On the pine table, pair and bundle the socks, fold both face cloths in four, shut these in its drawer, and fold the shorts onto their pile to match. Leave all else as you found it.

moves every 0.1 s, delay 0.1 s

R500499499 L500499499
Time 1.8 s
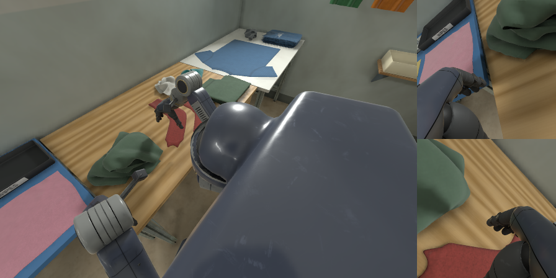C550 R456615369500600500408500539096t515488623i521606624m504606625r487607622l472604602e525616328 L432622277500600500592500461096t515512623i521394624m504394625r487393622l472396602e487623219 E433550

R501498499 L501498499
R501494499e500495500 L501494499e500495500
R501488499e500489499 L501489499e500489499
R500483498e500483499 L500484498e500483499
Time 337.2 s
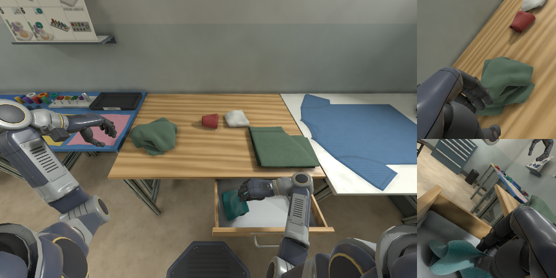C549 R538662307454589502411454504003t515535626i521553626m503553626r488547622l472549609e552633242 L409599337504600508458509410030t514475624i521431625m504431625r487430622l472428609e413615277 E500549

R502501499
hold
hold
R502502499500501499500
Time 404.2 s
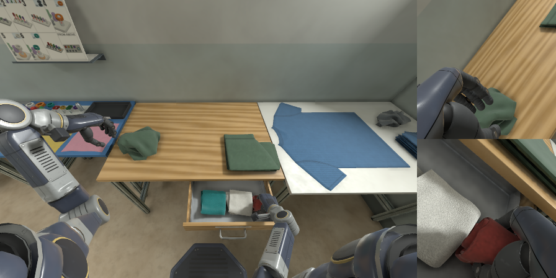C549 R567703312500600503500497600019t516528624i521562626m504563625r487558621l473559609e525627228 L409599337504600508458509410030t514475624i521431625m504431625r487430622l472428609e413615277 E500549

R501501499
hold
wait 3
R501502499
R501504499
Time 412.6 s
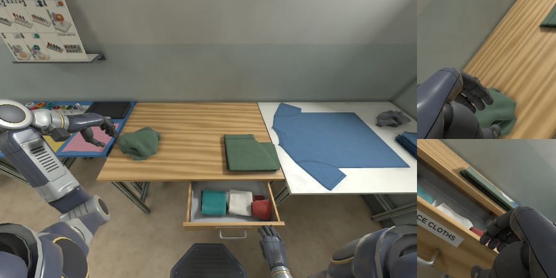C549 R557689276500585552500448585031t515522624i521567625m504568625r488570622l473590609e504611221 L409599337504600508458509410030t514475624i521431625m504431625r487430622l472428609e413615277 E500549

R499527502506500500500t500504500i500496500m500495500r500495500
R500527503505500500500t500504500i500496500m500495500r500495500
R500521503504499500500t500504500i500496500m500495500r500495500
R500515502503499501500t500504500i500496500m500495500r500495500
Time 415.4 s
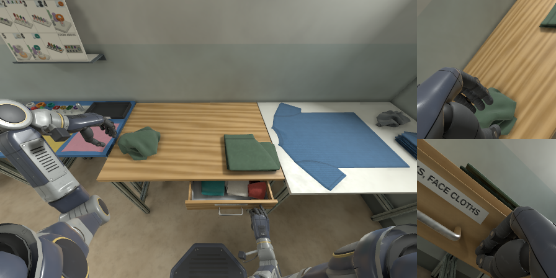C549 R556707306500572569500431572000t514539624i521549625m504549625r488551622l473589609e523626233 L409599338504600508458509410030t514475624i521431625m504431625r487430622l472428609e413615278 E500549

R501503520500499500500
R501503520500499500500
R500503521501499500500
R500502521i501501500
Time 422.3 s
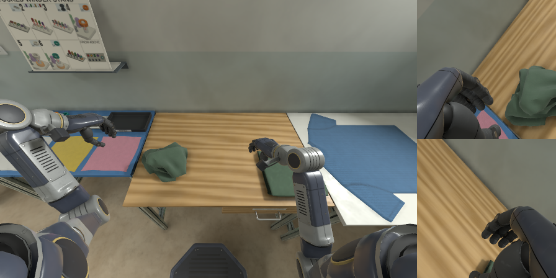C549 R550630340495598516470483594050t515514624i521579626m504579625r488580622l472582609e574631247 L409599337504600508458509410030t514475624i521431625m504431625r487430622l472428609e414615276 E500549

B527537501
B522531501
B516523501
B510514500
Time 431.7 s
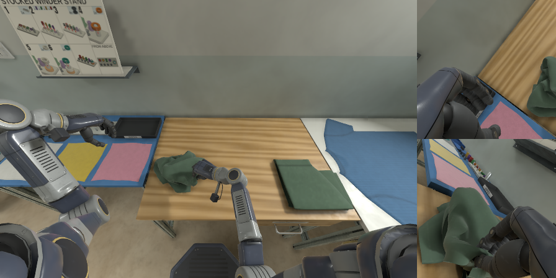C549 R484665337463590523423456546000t515536626i522551626m502551626r487548622l472549610e531630240 L409599337504600508458509410030t514475624i521431625m504431625r487430622l472428609e413615277 E500549

R501498499
hold
hold
R507499497
R515498495500499500500e514504498
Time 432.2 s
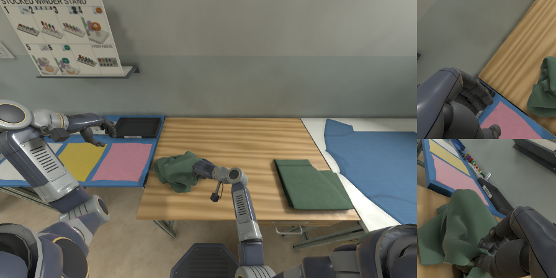C549 R485665337463590523423456546000t515536626i522551626m502551626r487548622l472549610e531630240 L409599337504600508458509410030t514475624i521431625m504431625r487430622l472428609e413615277 E500549

R525497492499499499500
R534497489499499499500
R538496488e532504494
R540495490499498499500e517502495
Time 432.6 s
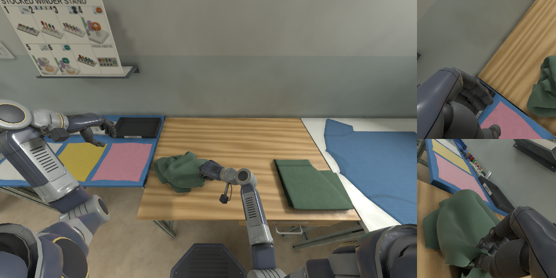C549 R495664334463591521422458545000t515536626i522551626m502551626r487548622l472549610e541632237 L409599337504600508458509410030t514475624i521431625m504431625r487430622l472428609e413615277 E500549

R540495492e503500499
R540496493499499499500
R540497493
R542497495
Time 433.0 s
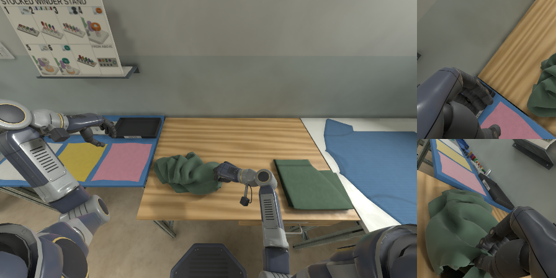C549 R512662331464591520420459544000t515536626i522551626m502551626r487548622l472549610e546633236 L409599337504600508458509410030t514475624i521431625m504431625r487430622l472428609e413615277 E500549

R542497496
R542497496
R541496497
R540494498
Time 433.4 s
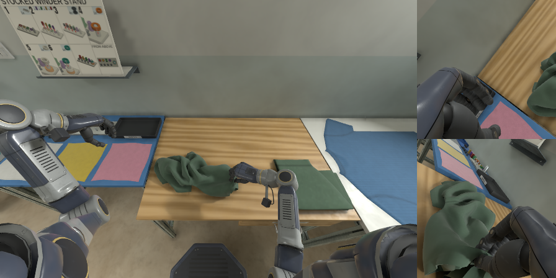C549 R530660329464591520420459544000t515536626i522551626m502551626r487548622l472549610e552633238 L409599337504600508458509410030t514475624i521431625m504431625r487430622l472428609e413615277 E500549

R538490500501500501500
R537487503501500502500e540494504
R535484506
R532482508501500501500
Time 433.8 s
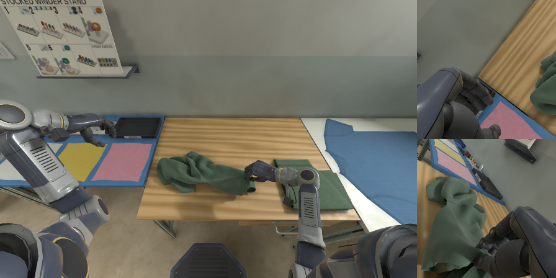C549 R547656330463591520421458544000t515536626i522551626m502551626r487548622l472549610e567632239 L409599337504600508458509410030t514475624i521431625m504431625r487430622l472428609e413615277 E500549

R524484507
R515489505
R507494502500500501500
hold
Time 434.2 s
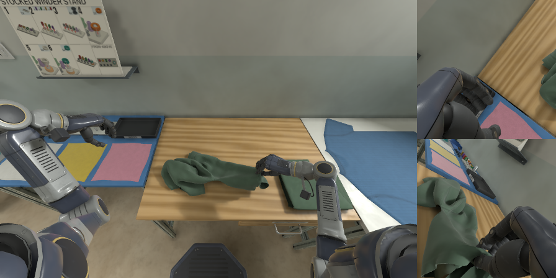C549 R558650333462590521421457543000t515536626i522551626m502551626r487548622l472549610e579629243 L408599337504600508458509410030t514475624i521431625m504431625r487430622l472428609e413615277 E500549

hold
hold
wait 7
R501500499
R501504499e502504500 L500504499e500504501
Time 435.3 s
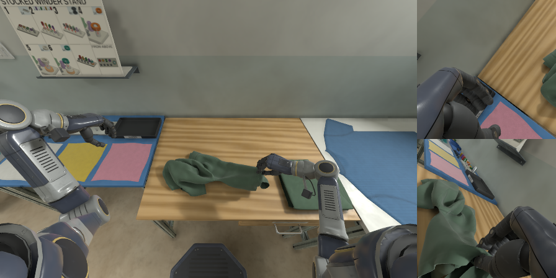C549 R559650334461590521421456543000t515536626i522551626m502551626r487548622l472549610e580628243 L409599337504600508458509410030t514475624i521431625m504431625r487430622l472428609e413615277 E500549

R500511499e501512500 L500511499e500512501
R500518499e500518500 L501518499e500519500
R500523499e499520500 L501524499e502522498
R500523499e500520500 L500523499e502522498
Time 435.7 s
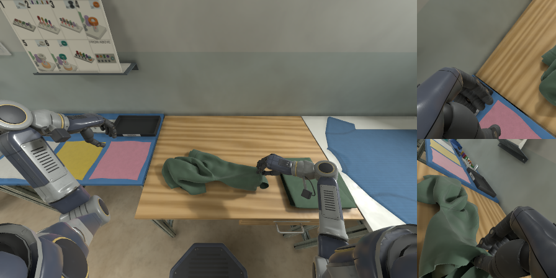C549 R559651334461590521421456543000t515536626i522551626m502551626r487547622l472549610e580628243 L409600337504600508458509410030t514475624i521431625m504431625r487430622l472428609e414616276 E500549

R500521499e500520500 L500520499e500520500
R501520499e501520500 L500519498e500520500
R501520499e501520500 L500520498e500520500
R500519499e501520500 L500520499e500520500
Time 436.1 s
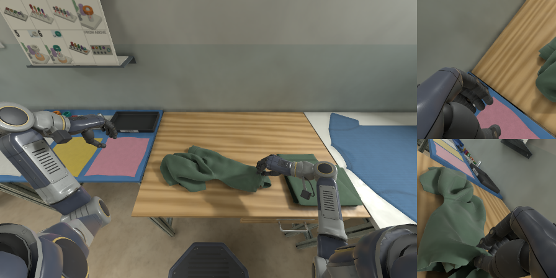C549 R559651334461590521421456543000t515536626i522551626m502551626r487547622l472549610e580628243 L409601337504600508458509410030t514475624i521431625m504431625r487430622l472428609e414616276 E500549

R500516499e501520500 L500517499e499518502
R500510499e502516500 L500510499e497513504
hold
hold
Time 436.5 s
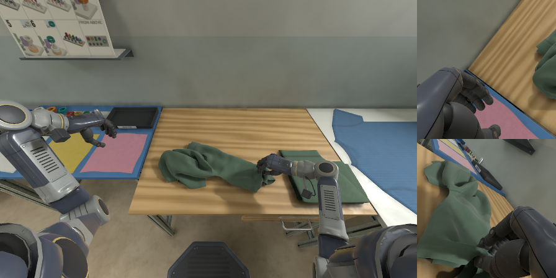C549 R559649334461590521421456543000t515536626i522551626m502551626r487547622l472549610e580628243 L408599337504600508458509409030t514475624i521431625m504431625r487430622l472428609e413615277 E500549

hold
hold
hold
L505501504501502499500t501508500i500492500m500491500r500492500l500492500e498501498
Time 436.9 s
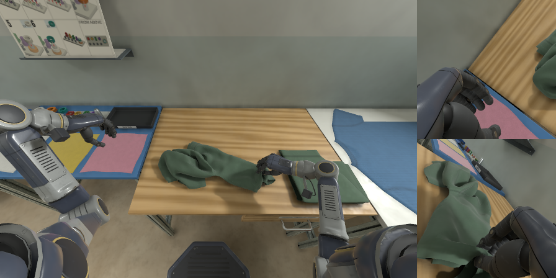C549 R559650334461590521421456543000t515536626i522551626m502551626r487547622l472549610e580628243 L408599337504600508458509410030t514475624i521431625m504431625r487430622l472428609e413615277 E500549

L510504509502505498500t501515500i500485500m500485500r500485500l500485500e496501494
L516509516504508498500r500488500e496502492
L522512521505511497500r500493500e502504495
L526514524506513495500e508505500
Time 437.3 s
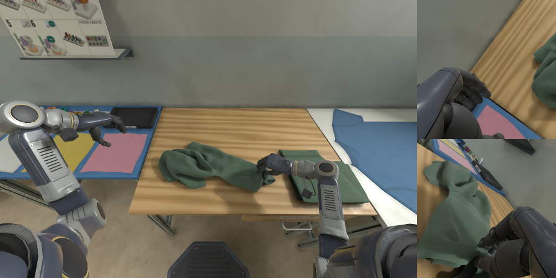C549 R559650334461590521421456543000t515536626i522551626m502551626r487547622l472549610e580628243 L414602343507599512450514414057t515489624i521417625m504417625r487417622l472414609e412615275 E500549

L528516525506513495500
L528518524506513496500
L527519523507514496500
L527520522506513495500
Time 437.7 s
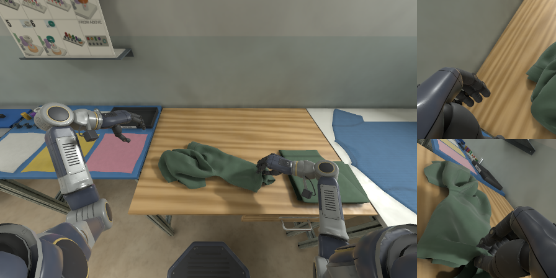C549 R559650334461590521421456543000t515536626i522551626m502551626r487547622l472549610e580628243 L428611356518597518433526430060t515491624i521416625m504416625r487416622l472413609e417618276 E500549

L528520521506512495500
L528521520505511495500
L528523520504510494500
L528524519504510494500
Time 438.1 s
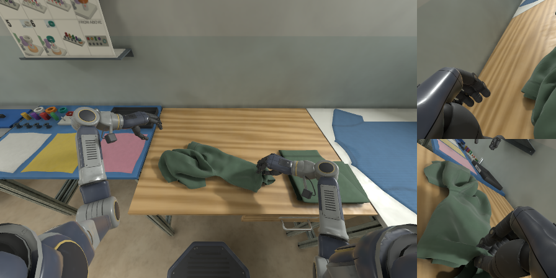C549 R559650334461590521421456543000t515536626i522551626m502551626r487547622l472549610e580628243 L440619365528594520425535444060t515491624i521416625m504416625r487416622l472413609e420618278 E500549

L528526518504510495500
L527526517504510495500
L525525515504509495500
L519519511503507496500
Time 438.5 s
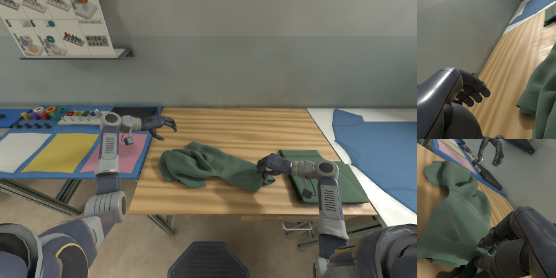C549 R558650333461590521421456543000t515536626i522551626m502551626r487547622l472549610e580628243 L454632374540589520420545460060t515491624i521416625m504416625r487416622l472413609e425616284 E500549

L513512507502504498500
L506506503501502499500
hold
hold
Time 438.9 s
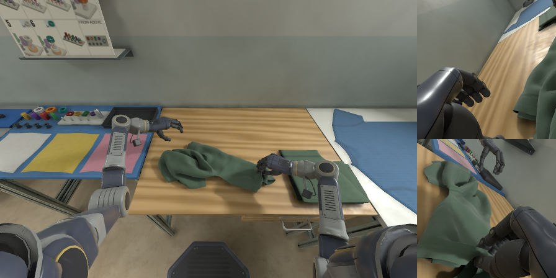C549 R558650333461590521421456543000t515536626i522551626m502551626r487547622l472549610e580628243 L457636376543588519420547464060t515491624i521416625m504416625r487416622l472413609e426615286 E500549

R497493501
R494485504501501500500
R490475508501502501500
R486467511501502502500
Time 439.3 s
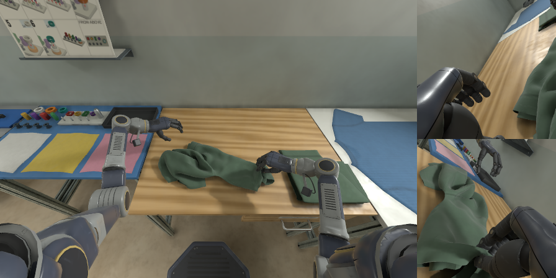C549 R557645335461590522422456544000t515536626i522551626m502551626r487547622l472549610e580628243 L457636376543588519420547464060t515491624i521416625m504416625r487416622l472413609e426615286 E500549

R485463512502502503500
R484461512502502503500e515492513
R484460513502502502500
R484460513502502502500
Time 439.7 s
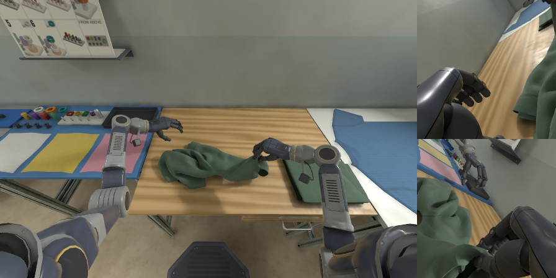C549 R550628341459588525425452545000t515536626i522551626m502551626r487547622l472549610e585626248 L457636376543588519420547464060t515491624i521416625m504416625r487416622l472413609e426615286 E500549

R485460513502502503500
R485460514502502503500
R484461514502502503500
R484461514503502504500e512485523
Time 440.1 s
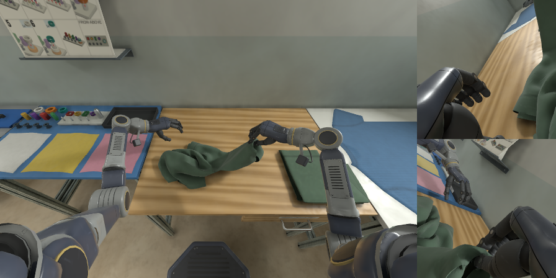C549 R543611348456586528428448546001t515536626i522551626m502551626r487547622l472549610e592621257 L457636376543588519420547464060t515491624i521416625m504416625r487416622l472413609e426615286 E500549

R484461515504503505500e511485523
R484461517504503505500e507485525
R483461518504503505500e504483527
R483461518504503505500e503482527 L500499499
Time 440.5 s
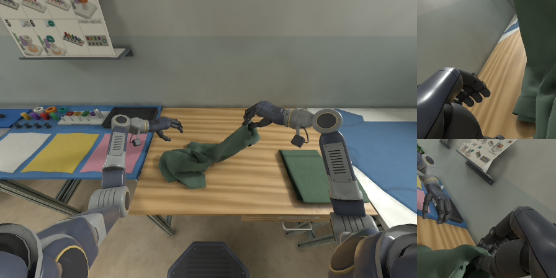C549 R534591357451580534434441546001t515536626i522551626m502552626r487547622l472549610e597612271 L457636376543588519420547464060t515491624i521416625m504416625r487416622l472413609e426615286 E500549

R484461518504503505500e502482526
R485461516504503505500
R487460513504503505500
R488460509504503505500
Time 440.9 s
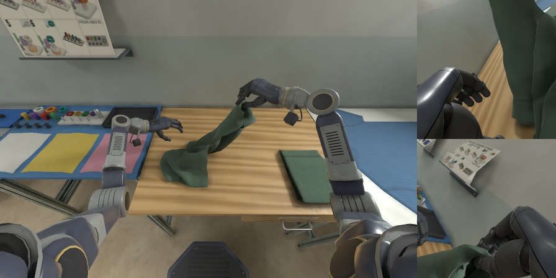C549 R528576364448576539440435545001t515536626i522551626m502552626r487547622l472549610e598605280 L457636376543588519420547464060t515491624i521416625m504416625r487416622l472413609e426615286 E500549

R490459505504503505500
R492458501505503505500e502481515
R493457499505503505500
R493457498504502505500
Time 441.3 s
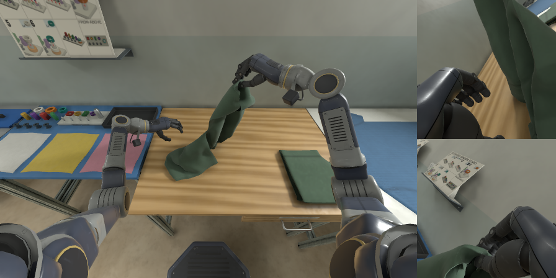C549 R523557366444569546446428544001t515536626i522551626m502552626r487547622l472549610e598597288 L457636376543588519420547464060t515491624i521416625m504416625r487416622l472413609e426615286 E500549

R494456498504502505500
R495456498505502504500
R495455498505502504500e501476513
R496454498504502505500e500475513
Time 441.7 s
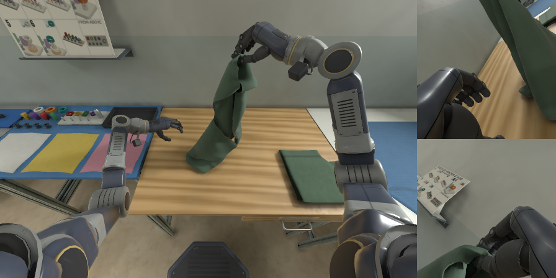C549 R521538366441562552453422540001t515536626i522551626m502552626r487547622l472549610e598588294 L457636376543588519420547464060t515491624i521416625m504416625r487416622l472413609e426615286 E500549

R497455497504502505500e498477512
R498459498504502505500e496478511
R499468498503501504500e498483507
R499478498503501502500
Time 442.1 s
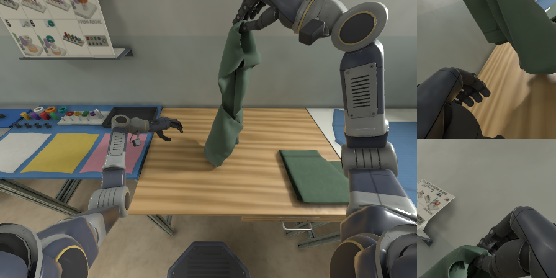C549 R519518366438555557460416537001t515536626i522551626m501552626r487547622l472549610e597575300 L457636376543588519420547464060t515491624i521416625m504416625r487416622l472413609e426615286 E500549

R500489498
R500496498
R501499498500500501500
hold
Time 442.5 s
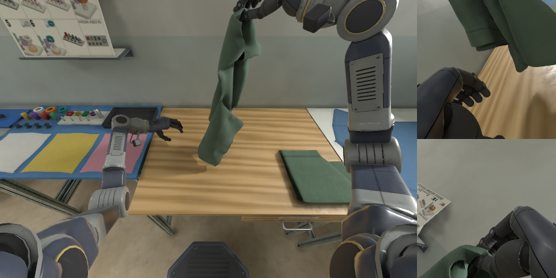C549 R519515366438553558461415536001t515536626i522551626m501552626r487547622l472549610e597573301 L457636376543588519420547464060t515491624i521416625m504416625r487416622l472413609e426615286 E500549

R500499498
hold
hold
hold
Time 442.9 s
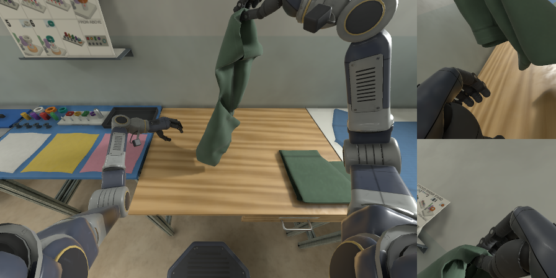C549 R519515366438553558461415536001t515536626i522551626m501552626r487547622l472549610e597573301 L457636376543588519420547464060t515491624i521416625m504416625r487416622l472413609e426615286 E500549

hold
hold
hold
hold
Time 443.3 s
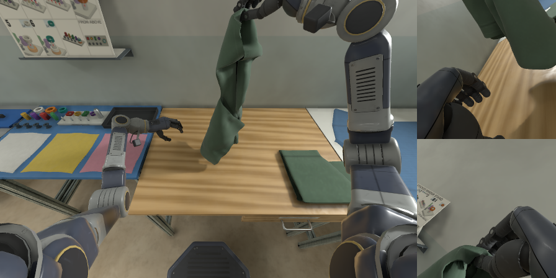C549 R519515366438553558461415536001t515536626i522551626m501552626r487547622l472549610e597573301 L457636376543588519420547464060t515491624i521416625m504416625r487416622l472413609e426615286 E500549

hold
hold
hold
hold
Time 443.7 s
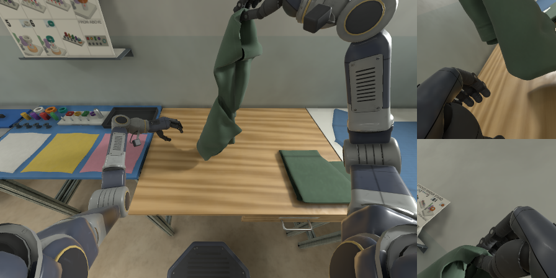C549 R519515366438553558461415536001t515536626i522551626m501552626r487547622l472549610e597573301 L457636376543588519420547464060t515491624i521416625m504416625r487416622l472413609e426615286 E500549

hold
hold
hold
hold
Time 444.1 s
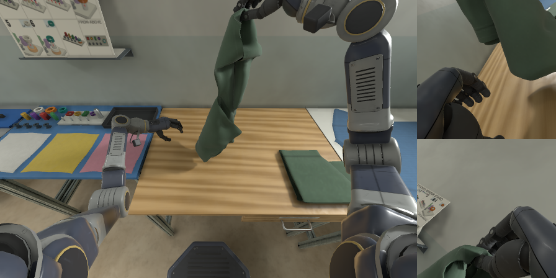C549 R519515366438553558461415536001t515536626i522551626m501552626r487547622l472549610e597573301 L457636376543588519420547464060t515491624i521416625m504416625r487416622l472413609e426615286 E500549

hold
hold
hold
hold
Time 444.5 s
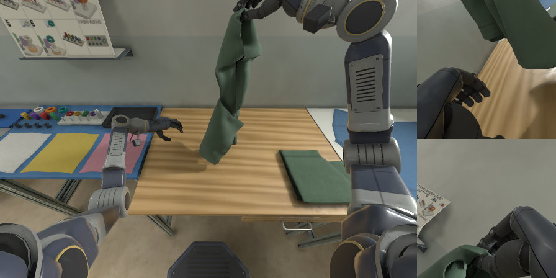C549 R519515366438553558461415536001t515536626i522551626m501552626r487547622l472549610e597573301 L457636376543588519420547464060t515491624i521416625m504416625r487416622l472413609e426615286 E500549

hold
hold
hold
hold
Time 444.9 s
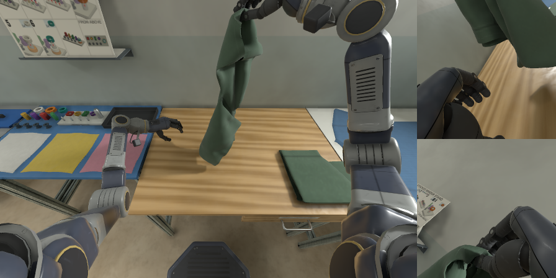C549 R519515366438553558461415536001t515536626i522551626m501552626r487547622l472549610e597573301 L457636376543588519420547464060t515491624i521416625m504416625r487416622l472413609e426615286 E500549

hold
hold
hold
hold
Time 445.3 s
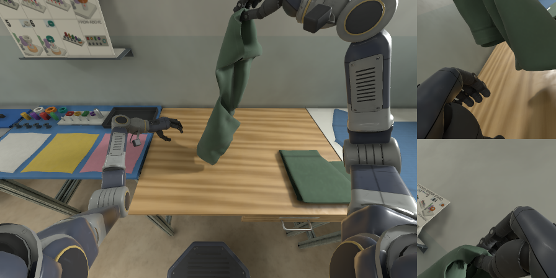C549 R519515366438553558461415536001t515536626i522551626m501552626r487547622l472549610e597573301 L457636376543588519420547464060t515491624i521416625m504416625r487416622l472413609e426615286 E500549

hold
hold
hold
hold
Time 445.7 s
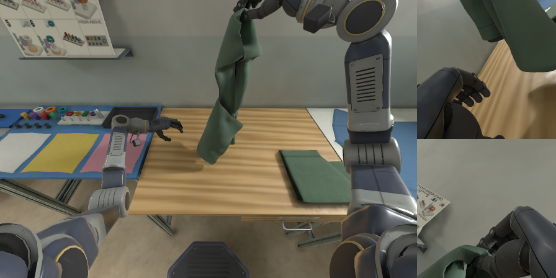C549 R519515366438553558461415536001t515536626i522551626m501552626r487547622l472549610e597573301 L457636376543588519420547464060t515491624i521416625m504416625r487416622l472413609e426615286 E500549

hold
hold
hold
hold
